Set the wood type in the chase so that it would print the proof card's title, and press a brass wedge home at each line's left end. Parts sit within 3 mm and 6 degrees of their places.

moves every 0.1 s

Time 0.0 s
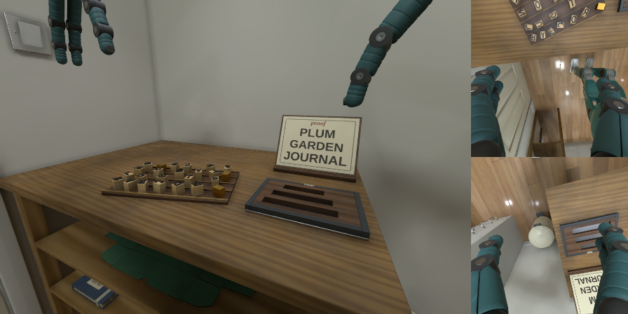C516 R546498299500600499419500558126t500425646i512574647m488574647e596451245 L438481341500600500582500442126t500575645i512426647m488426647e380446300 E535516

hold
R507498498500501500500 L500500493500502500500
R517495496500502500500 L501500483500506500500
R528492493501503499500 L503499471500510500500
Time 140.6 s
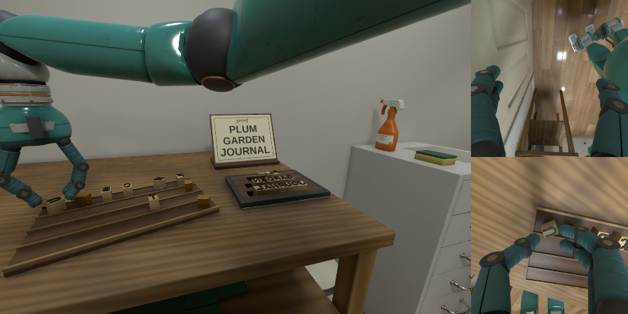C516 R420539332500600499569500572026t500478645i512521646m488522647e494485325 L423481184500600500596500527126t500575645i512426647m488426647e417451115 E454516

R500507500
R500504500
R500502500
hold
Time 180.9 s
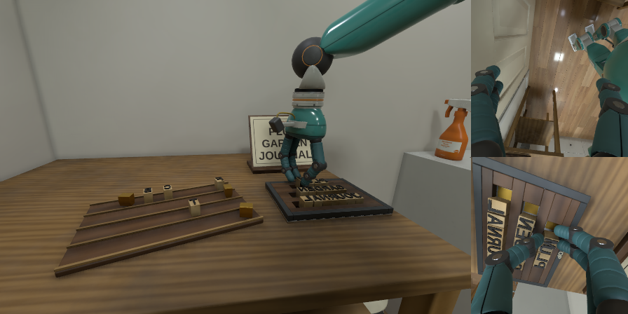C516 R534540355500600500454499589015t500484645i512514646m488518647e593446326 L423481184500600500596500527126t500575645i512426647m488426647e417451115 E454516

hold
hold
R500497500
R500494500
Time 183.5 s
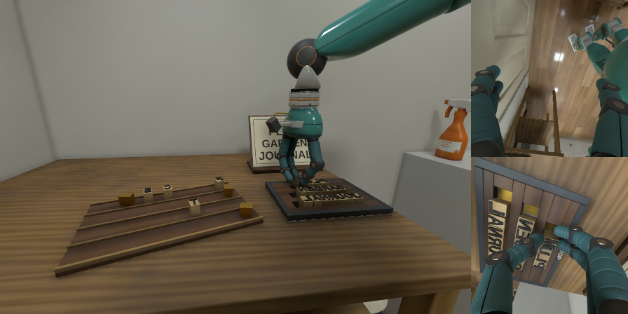C516 R533540355502600498454502589015t500484645i512514646m488517646e593449328 L423481184500600500596500527126t500575645i512426647m488426647e417451115 E454516

R503501498506500501500
R502500498504500501500
R501500499
hold
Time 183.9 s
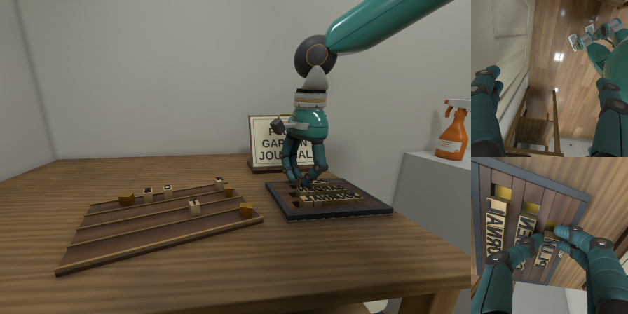C516 R534540354500600505454496589015t500484645i512514646m488517646e593445326 L423481184500600500596500527126t500575645i512426647m488426647e417451115 E454516

hold
R500497500
R500493500
R499491500
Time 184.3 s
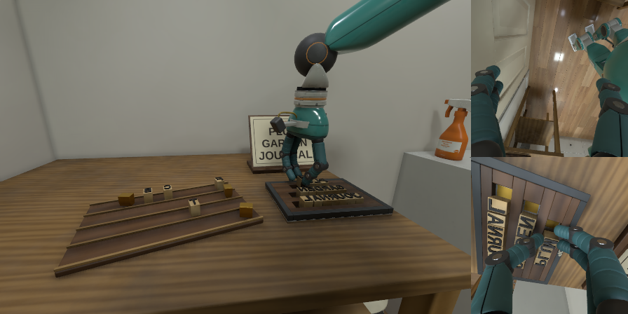C516 R534539355500600505454496589015t500484645i512514646m488517646e593444325 L423481184500600500596500527126t500575645i512426647m488426647e417451115 E454516

R497493499
R498496499
hold
hold
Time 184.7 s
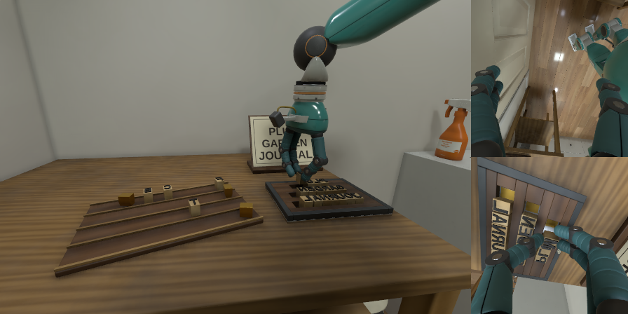C516 R534537354500600505454496589015t500484645i512514646m488517646e593443325 L423481184500600500596500527126t500575645i512426647m488426647e417451115 E454516

hold
R498498502493500498500
R497497503487501497500
R496499503486501497500
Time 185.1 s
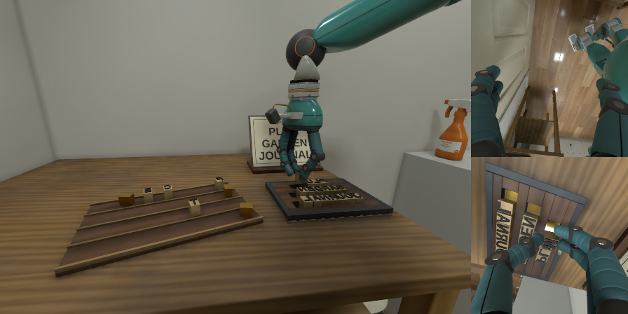C516 R533536355503600492455508589015t500484645i512514646m488517646e593448328 L423481184500600500596500527126t500575645i512426647m488426647e417451115 E454516

R497503502489500498500
R499506501493500499500
R500508500
R500508500
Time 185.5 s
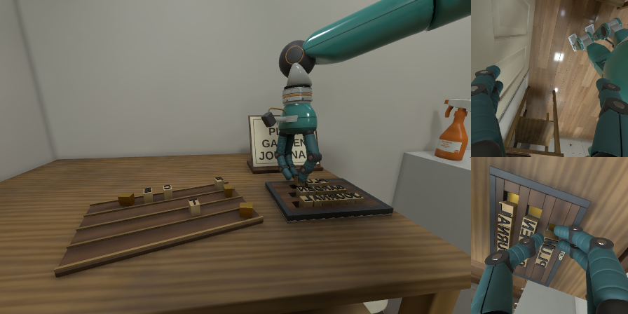C516 R532539355504599484455517588015t500484645i512514646m488517646e592456331 L423481184500600500596500527126t500575645i512426647m488426647e417451115 E454516

R500506501
R500503502
R500502502501500500500
R501501501505500500500
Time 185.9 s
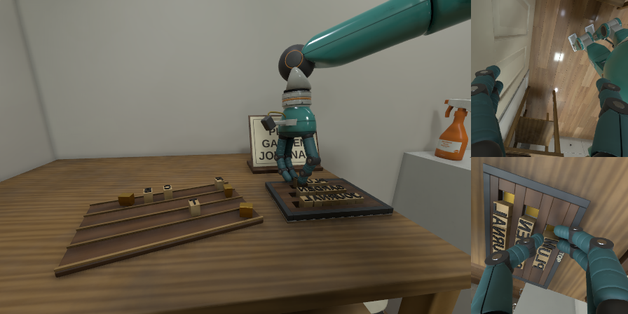C516 R532540356504599485455515588015t500484645i512514646m488517646e592458331 L423481184500600500596500527126t500575645i512426647m488426647e417451115 E454516

R501500499508500501500
R503500498510500501500
R503501498509500501500
R504501498508500501500
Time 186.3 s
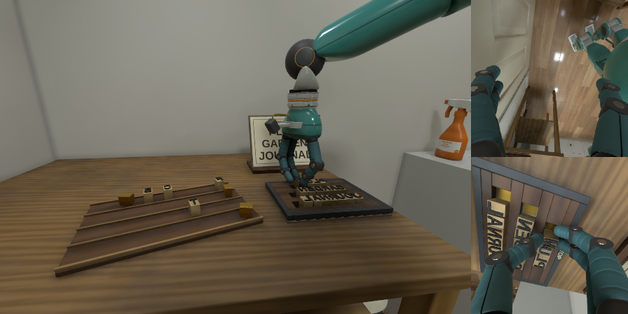C516 R533541355503600499455503589015t500484645i512514646m488517646e593451329 L423481184500600500596500527126t500575645i512426647m488426647e417451115 E454516

R503500498506500501500
R502500498503500501500
hold
hold
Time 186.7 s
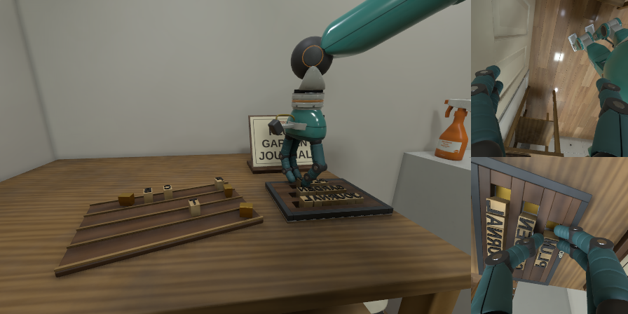C516 R534541355502600503455498589015t500484645i512514646m488517646e593447327 L423481184500600500596500527126t500575645i512426647m488426647e417451115 E454516

hold
R500500501t500502500m500497499
Rt500501500m500499500
Rt500499500i500502500m500502500
R499498500t500497500i500503500m500503500
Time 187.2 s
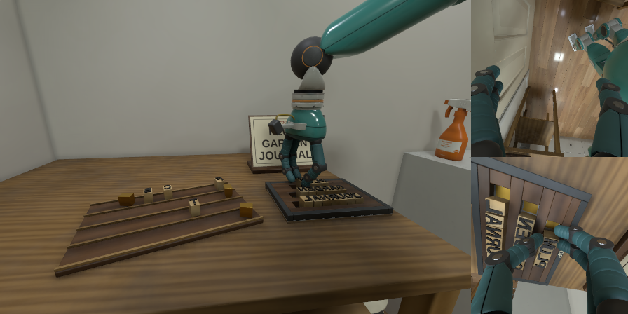C516 R534541355502600503455498589016t500483646i512514646m488518647e593447327 L423481184500600500596500527126t500575645i512426647m488426647e417451115 E454516

R498490499500499500500t500496500i500505500m500504500
R497483497500498500500
R490481491500495500500t500497500m500501500
R481484484500490500500i500502501
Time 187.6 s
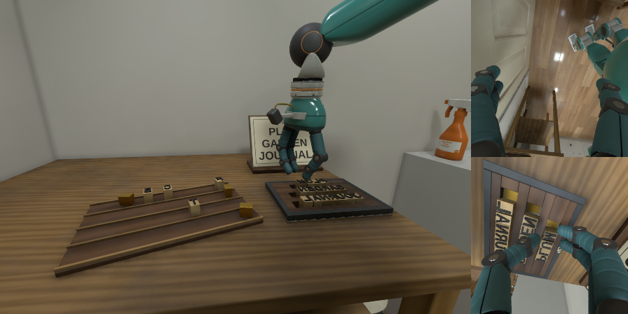C516 R532535353502600503451498587024t500479646i512519646m488522647e593444326 L423481184500600500596500527126t500575645i512426647m488426647e417451115 E454516

R471488476499482500500i500502501
R463492470498474500500e491537519
R458495467498470500500e484546524
R458498466499470500500
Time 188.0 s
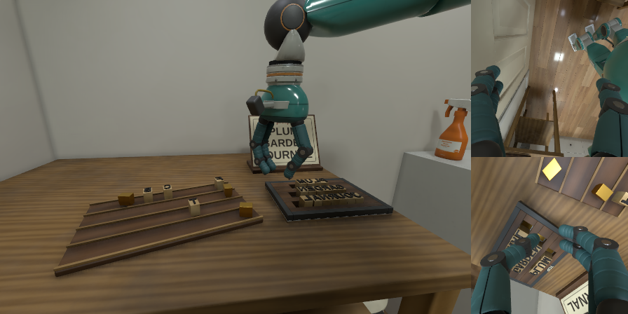C516 R517530341501600501424500565026t500478646i512520647m488521647e589458333 L423481184500600500596500527126t500575645i512426647m488426647e416451116 E454516

R465502471499477500500
R474506478499486501500
R484512486499493501500
R492515493499497500500
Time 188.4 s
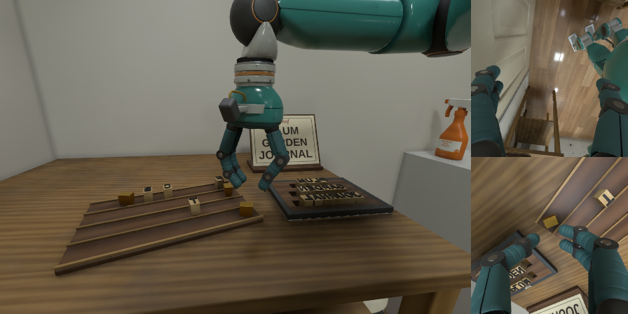C516 R505533331500600500410500544026t500478646i512521647m488521647e579472340 L423481184500600500596500527126t500575645i512426647m488426647e416451116 E454516

R497511498500499500500
hold
hold
hold
R500504500
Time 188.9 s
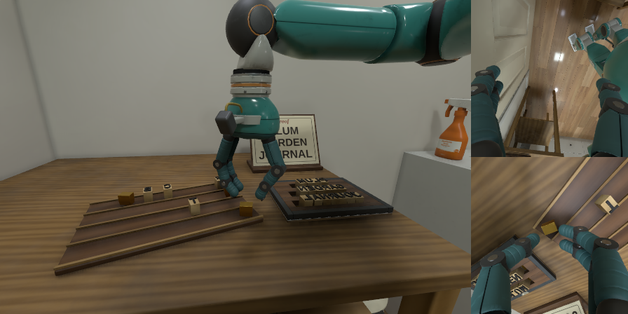C516 R504535330500600501410500543026t500478646i512521647m488521647e578475340 L423481184500600500596500527126t500575645i512426647m488426647e416451116 E454516

R500509501500499500500
R500512501
R500511500
R501509500
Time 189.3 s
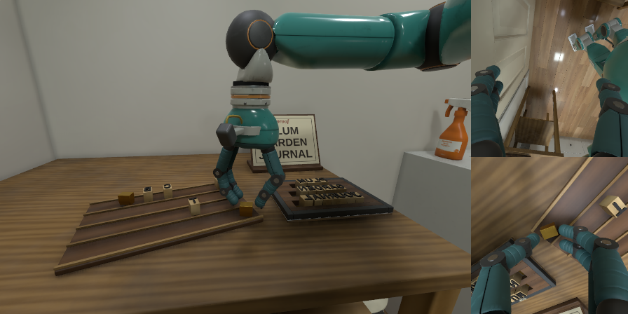C516 R504540330500600500409500542026t500478646i512521647m488521647e578477340 L423481184500600500596500527126t500575645i512426647m488426647e416451116 E454516

R500508500
hold
R500501500
hold
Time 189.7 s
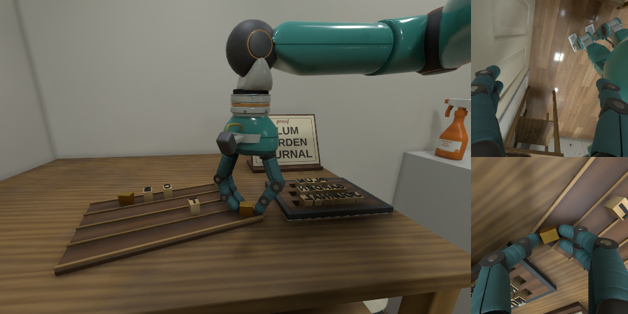C516 R504542330500600500409500542026t500478646i512521647m488521647e578478340 L423481184500600500596500527126t500575645i512426647m488426647e416451116 E454516

hold
Rt500505500i500496500m500496500
Rt500506500i500495500m500495500
Rt500506500i500495500m500495500
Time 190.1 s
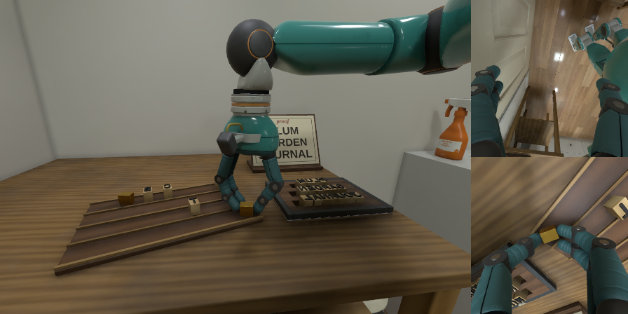C516 R504542330500600501409500542020t500481646i512518647m488519647e578478340 L423481184500600500596500527126t500575645i512426647m488426647e416451116 E454516

Rt500502499i500498499m500499499
Rt500505498i500496499m500498499
Rt500507497i500495498m500496499
hold
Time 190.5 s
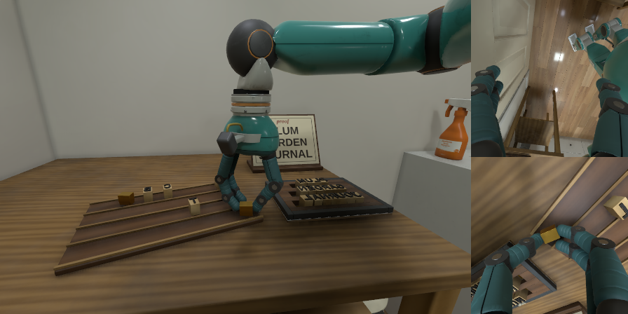C516 R504542330500600501409500542015t500484645i512518647m488515646e578478340 L423481184500600500596500527126t500575645i512426647m488426647e416451116 E454516

Ri500493498
R500499500
R500491500
R502481501499497500500i500492498
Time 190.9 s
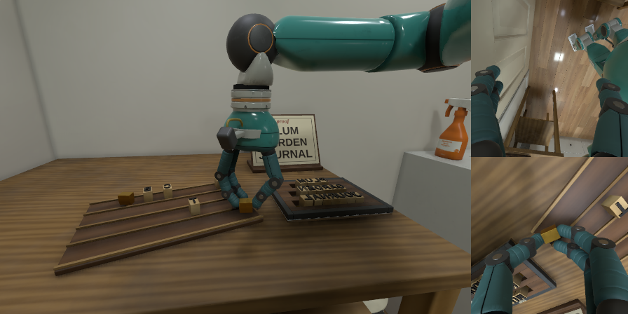C516 R504539330500600500409500542013t500485645i512518647m488513645e578477340 L423481184500600500596500527126t500575645i512426647m488426647e416451116 E454516

R507476502498482500500
R513477503496466500500
R516485504495457500500
R517493505495454501500
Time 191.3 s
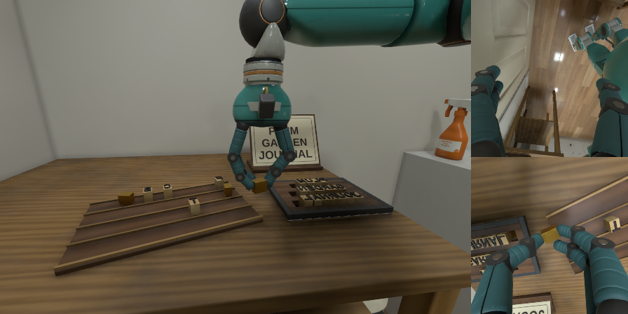C516 R510531332501600494400500492013t500485645i512518647m488513645e583468338 L423481184500600500596500527126t500575645i512426647m488426647e416451116 E454516

R517498506495453502500
R516499505495453503500
R516500505494454504500
R517502505494454504500
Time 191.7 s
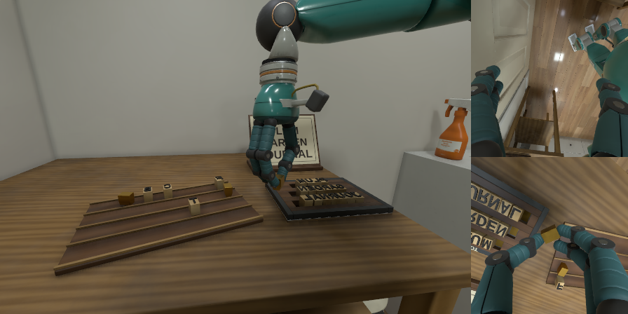C516 R517531334502599486429492430013t500485645i512518647m488513645e589461334 L423481184500600500596500527126t500575645i512426647m488426647e416451116 E454516

R519505505495455505500
R520508506495458506500
R515513505496470505500
R509515503498482503500
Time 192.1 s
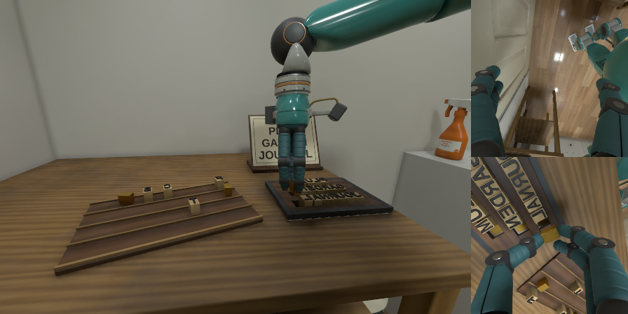C516 R524535336503598481474482405013t500485645i512518647m488513645e592455331 L423481184500600500596500527126t500575645i512426647m488426647e416451116 E454516

R503510501499492501500
R501504500
hold
Rt500504499i500491497m500499500
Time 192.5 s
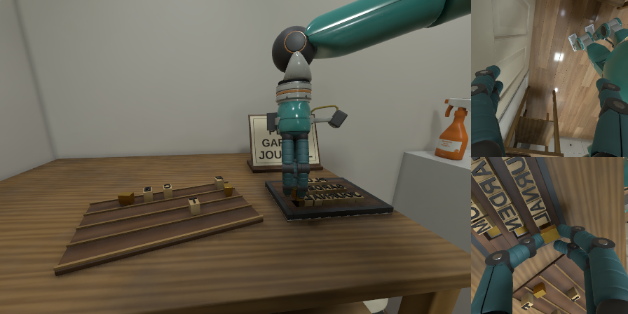C516 R525537336503598480478481404013t500485645i512518647m488513645e592456331 L423481184500600500596500527126t500575645i512426647m488426647e416451116 E454516

hold
R502503502496502499500
R504507504492503499500
R503508503494503499500
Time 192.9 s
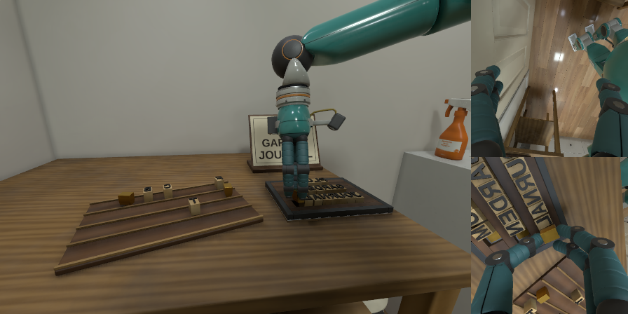C516 R526539337504596473475475406013t500484645i512517647m488512645e592459332 L423481184500600500596500527126t500575645i512426647m488426647e416451116 E454516

R502506502
R501503502
R500502502501500500500
R500501501504500501500
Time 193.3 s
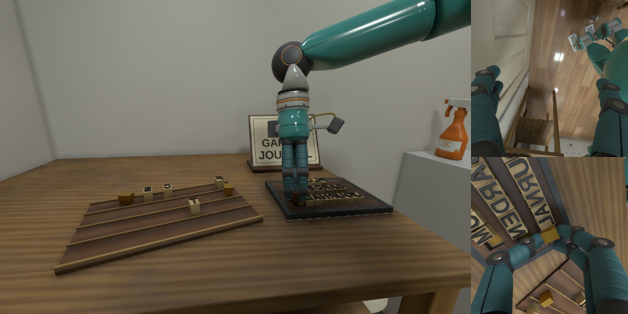C516 R526540338504596474474476407013t500485645i512517647m488512645e592460332 L423481184500600500596500527126t500575645i512426647m488426647e416451116 E454516

R500501499508500501500
R500501498510500501500
R500501498509500501500
R500501498508500501500
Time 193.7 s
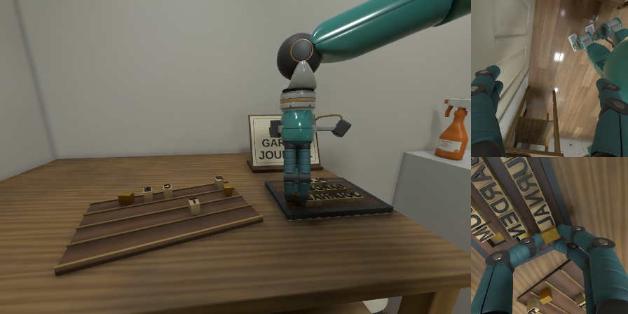C516 R526541337502599487474488404013t500484645i512517647m488512645e593455330 L423481184500600500596500527126t500575645i512426647m488426647e416451116 E454516

R500500498506500501500
hold
R500500499501500500500
R500500500
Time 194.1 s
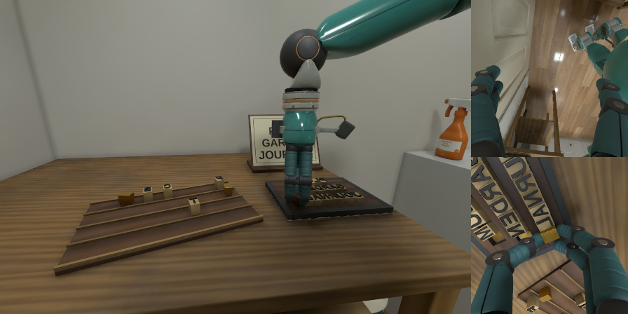C516 R526541336502600492475492404013t500484645i512517647m488512645e593453329 L423481184500600500596500527126t500575645i512426647m488426647e416451116 E454516

hold
Rt500504499i500493498
Rt500501500i500498499
Rt500499500i500501500m500501500
Rt500498500i500502500m500503500
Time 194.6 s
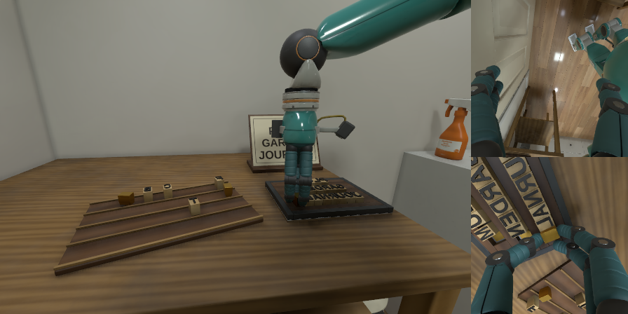C516 R526541336502600492475492404014t500483646i512518647m488512645e593453329 L423481184500600500596500527126t500575645i512426647m488426647e416451116 E454516

Rt500497500i500503500m500504500
Rt500496500i500504500m500505500
hold
Ri500501500
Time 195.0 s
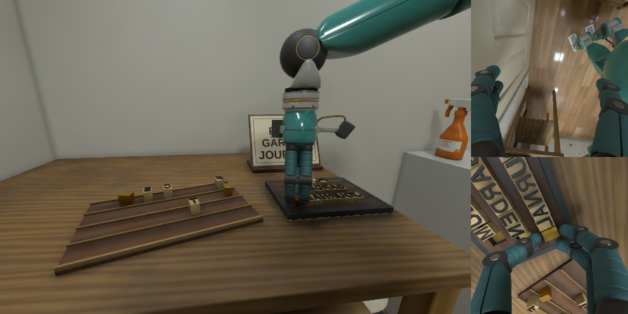C516 R526541336502600492475492404023t500479646i512522647m488517645e593453329 L423481184500600500596500527126t500575645i512426647m488426647e416451116 E454516

hold
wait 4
R500496500
R500492499
R499491498503501500500t500499500m500502501
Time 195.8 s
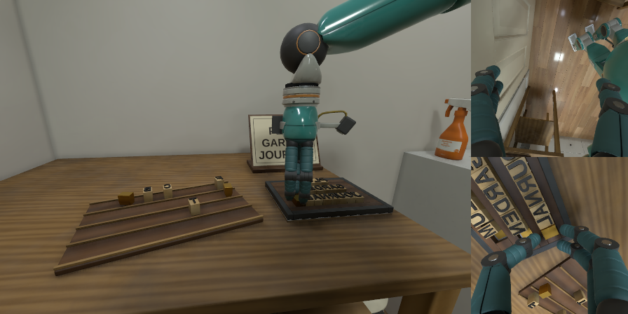C516 R526539336502600492474493404024t500479646i512522647m488518645e593451329 L423481184500600500596500527126t500575645i512426647m488426647e416451116 E454516

R499493495506503499500
R498496489509506498500m500503501
R497499485511509498500
R497501486510510499500i500499499
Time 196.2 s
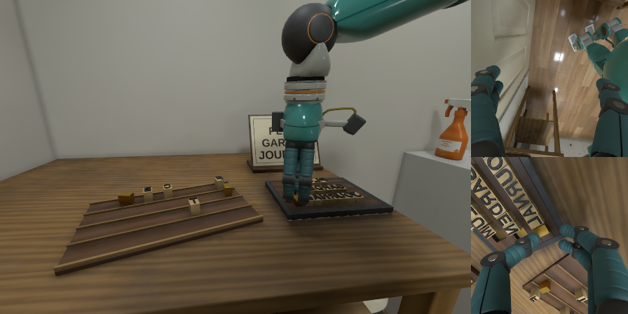C516 R525537332504600506465507407026t500478646i512522647m488520646e592451329 L423481184500600500596500527126t500575645i512426647m488426647e416451116 E454516

R497503488508509499500
R498505493
R499507498501502500500
R501508500
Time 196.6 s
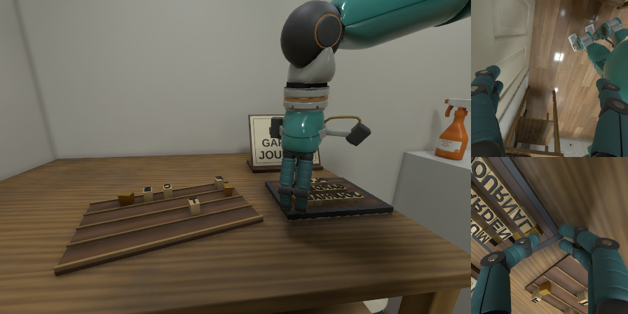C516 R525539330505599511458513410025t500478646i512521646m488520646e592457331 L423481184500600500596500527126t500575645i512426647m488426647e416451116 E454516

R501508500500500500500
R500510499
R500512499
R500514500t500499501
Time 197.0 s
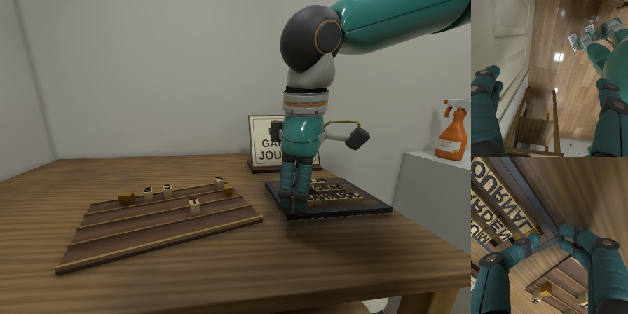C516 R525540330506599514459515410025t500479644i512521646m488520646e592460332 L423481184500600500596500527126t500575645i512426647m488426647e416451116 E454516

R500515500t500499501
R500516499t500498502
R500517499
Rt500497503
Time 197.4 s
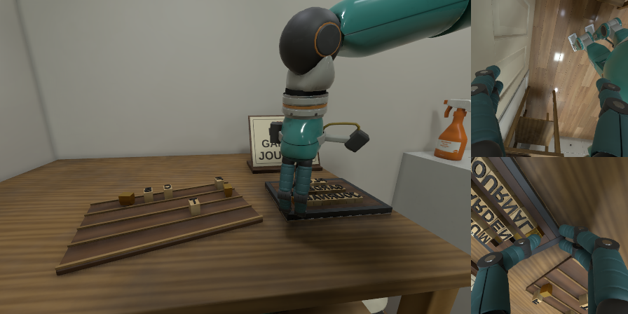C516 R525541331507599515459517411024t500479643i512521646m488520646e592461333 L423481184500600500596500527126t500575645i512426647m488426647e416451116 E454516

R500501502500500500500t500495504i500502500m500503500 L500500503
hold
Rt500495503m500502500
Rt500497501 L500499499
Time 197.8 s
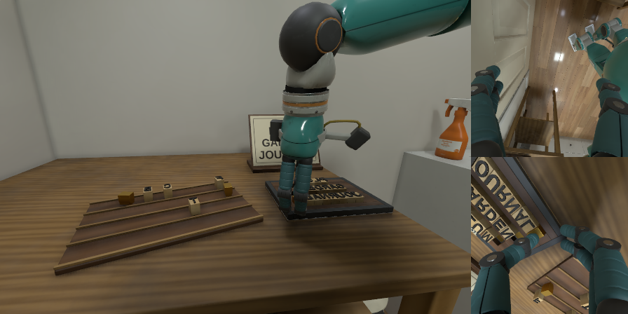C516 R525540330507598517459518411029t500476646i512523646m488523647e591461333 L423481184500600500596500527126t500575645i512426647m488426647e416451116 E454516

Rt500497501
hold
R500502501
R500501500
R500500500
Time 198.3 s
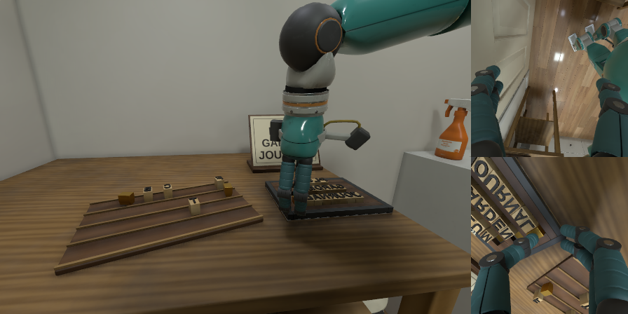C516 R525540330507598516459517411030t500476646i512523646m488523647e591461332 L423481184500600500596500527126t500575645i512426647m488426647e416451116 E454516

R499494501499501500500t500503499i500499500m500499500
R498484502499502501500t500508497i500496499m500496499
R492476506499509502500t500510497i500495499m500495499
R481473513498519504500t500499500i500499500m500499500
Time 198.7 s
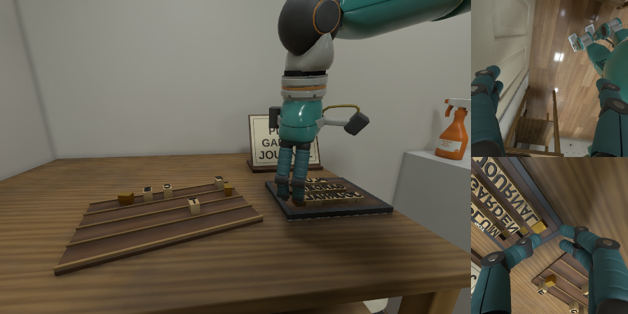C516 R523534332506599515453516413021t500482644i512520646m488520646e591457332 L423481184499600500596501527126t500575645i512426647m488426647e416451116 E454516

R472475520497531506500t500496501i500501501
R468479524496543507500
R466482525495550507500
R465483525495551506500
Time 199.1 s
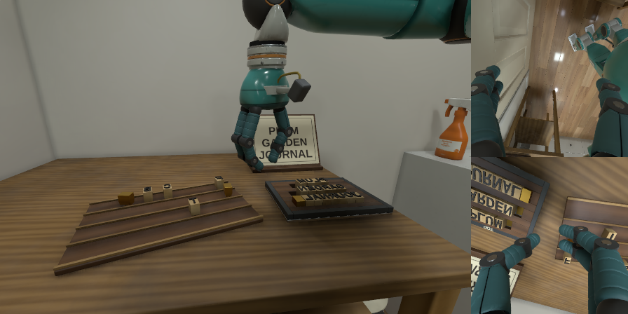C516 R510524341503600506411505455025t500478645i512521647m488520646e583469338 L423481184500600500596501527126t500575645i512426647m488426647e416451115 E454516

R466486523495545504500
R469492522496534502500
R476501517498522501500
R485512510499513501500
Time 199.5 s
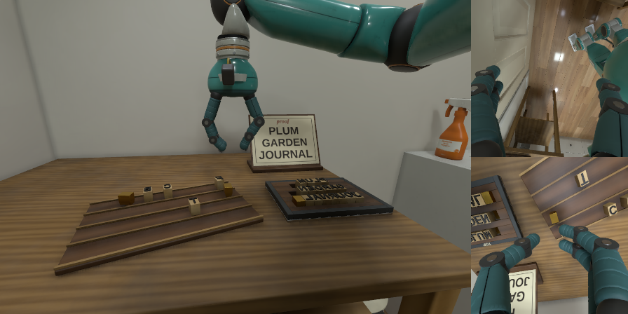C516 R497520350501600499400501506026t500478645i512521647m488521646e569477343 L423481184500600500596501527126t500575645i512426647m488426647e416451115 E454516

R494514505500506501500
R499508502
hold
R500500500500500500500
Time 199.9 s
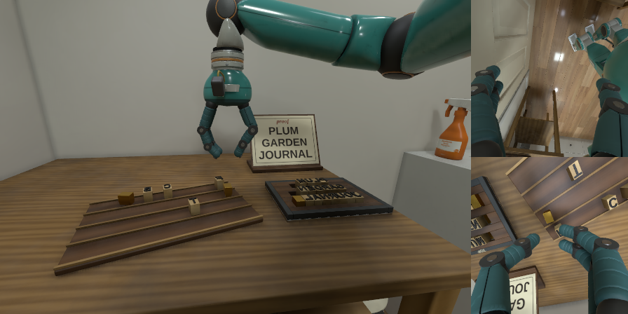C516 R495524351500600499401500512026t500478645i512521647m488521646e568479343 L423481184500600500596500527126t500575645i512426647m488426647e416451116 E454516

R500500500
B499500504
B497500518
B493500536
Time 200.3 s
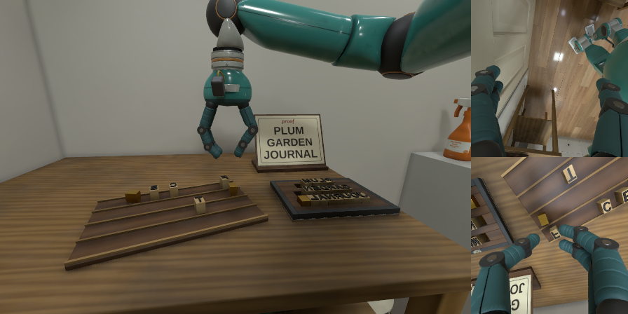C516 R495524351500600499401500512026t500478645i512521647m488521646e569479342 L423481184500600500596500527126t500575645i512426647m488426647e415451117 E454516

B490500550
B489501559
B489501561
B489500556
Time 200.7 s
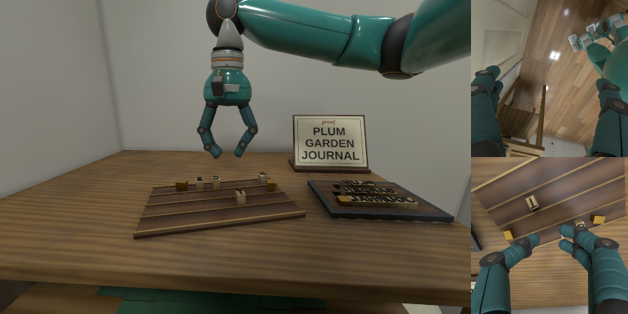C516 R495524351500600499401500512026t500478645i512521647m488521646e570479343 L423481184500600500596500527126t500575645i512426647m488426647e414451118 E454516

B491500544
B495500527
B499500510
hold
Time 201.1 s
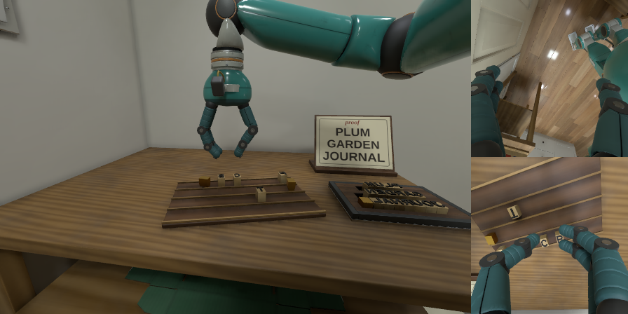C516 R495524351500600499401500512026t500478645i512521647m488521646e567479343 L423481184499600500596500527126t500575645i512426647m488426647e417451115 E454516

hold
hold
hold
hold
hold
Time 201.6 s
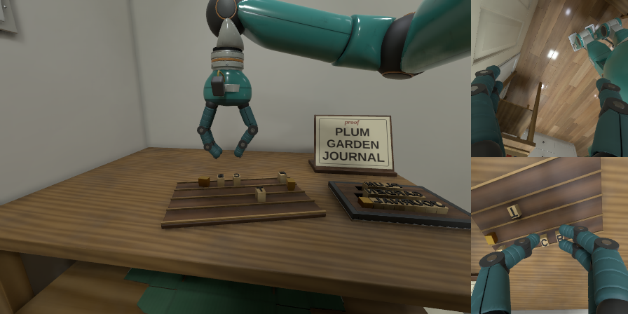C516 R495524351500600499401500512026t500478645i512521647m488521646e568479343 L423481184500600500596500527126t500575645i512426647m488426647e416451116 E454516

R490502507500508500500
R479505515500519500500
R472510519500530500500
R472515519500536499500
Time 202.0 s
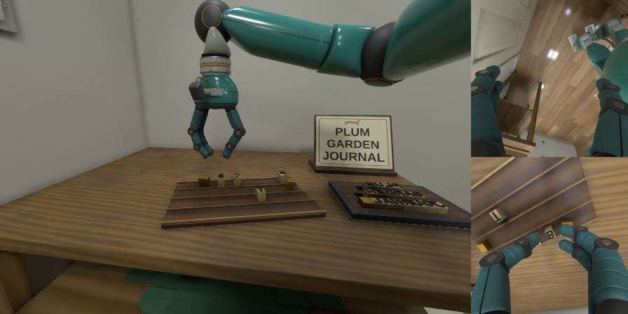C516 R487526357500600499407500537026t500478645i512521647m488521646e559483344 L423481184500600500596500527126t500575645i512426647m488426647e416451116 E454516

R481520513500527500500
R492521506500514500500
R498514501500506500500
hold
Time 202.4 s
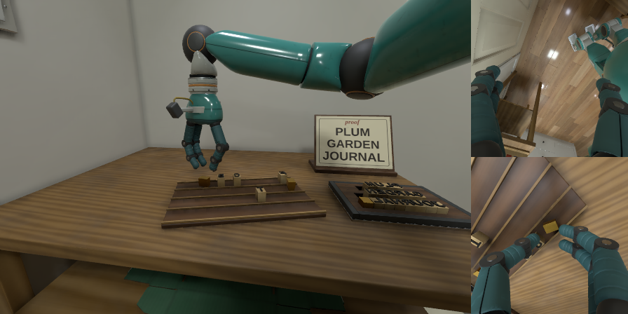C516 R482534360500600498421501561026t500478645i512521647m488521646e553488344 L423481184500600500596500527126t500575645i512426647m488426647e416451116 E454516

hold
hold
R500505500502499500500
R500511501502498500500
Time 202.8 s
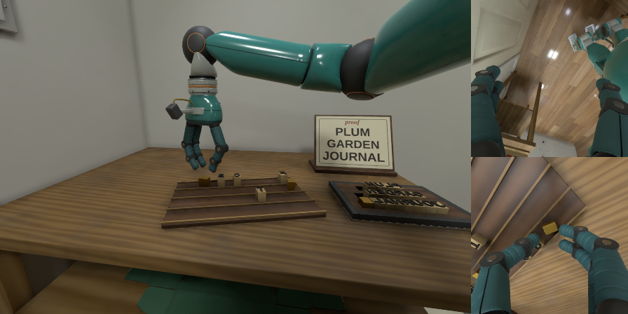C516 R482535360500600499421500561026t500478645i512521647m488521646e554488344 L423481184500600500596500527126t500575645i512426647m488426647e416451116 E454516

R500514500501498500500
R500514500
R500512500
R500508501
